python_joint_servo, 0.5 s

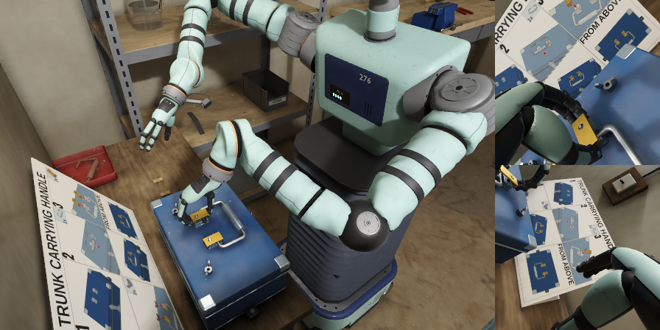R joints 109 90 -117 124 19 -28 85, 543 -263 187, 42 -2 -91, 75 57 33, 81, tips 13 -10 103, 18 86 105, 3 89 105. L joints 70 20 -49 94 65 -117 102, 555 -17 136, -1 3 -100, -100 5 1, 35, tips 13 -15 104, 20 -62 105, 5 -63 105. Torso joints 192. Base. Camera 729 442 690, -42 -63 -65, -82 57 -2
right.servo_j([1.900, 1.570, -2.049, 2.157, 0.324, -0.481, 1.486])
right.gripper.move(0.081)
right.move_thumb(0.013, -0.010, 0.103)
right.move_index(0.018, 0.086, 0.105)
right.move_middle(0.003, 0.089, 0.105)
left.servo_j([1.228, 0.351, -0.862, 1.637, 1.143, -2.049, 1.784])
left.gripper.move(0.035)
left.move_thumb(0.013, -0.015, 0.104)
left.move_index(0.020, -0.062, 0.105)
left.move_middle(0.005, -0.063, 0.105)
torso.move(0.192)
base.move(0.000, 0.000, 0.000)

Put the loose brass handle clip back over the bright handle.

right.move_thumb(0.013, -0.011, 0.103)
right.move_index(0.018, 0.088, 0.105)
left.servo_j([1.215, 0.351, -0.872, 1.631, 1.118, -2.022, 1.773])
left.gripper.move(0.020)
left.move_thumb(0.014, -0.023, 0.103)
left.move_index(0.020, -0.058, 0.104)
left.move_middle(0.005, -0.059, 0.104)
